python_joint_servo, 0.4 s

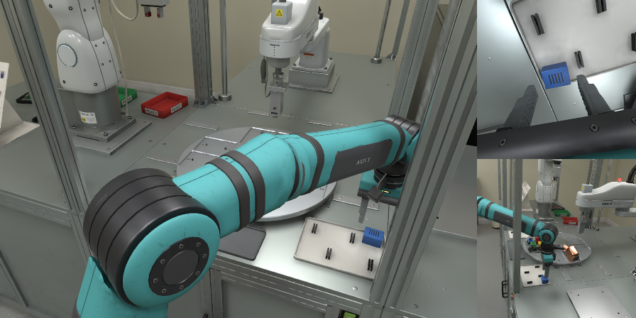R joints 51 23 80 0 77 -25, 579 -634 70, 0 0 -100, 44 90 0, 58. Base. Camera -47 -308 647, 84 0 -54, 0 -100 0
arm.servo_j([0.886, 0.394, 1.394, 0.003, 1.352, -0.433])
arm.gripper.move(0.058)
base.move(0.000, 0.000, 0.000)

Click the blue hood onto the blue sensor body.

arm.servo_j([0.887, 0.398, 1.413, 0.001, 1.328, -0.433])
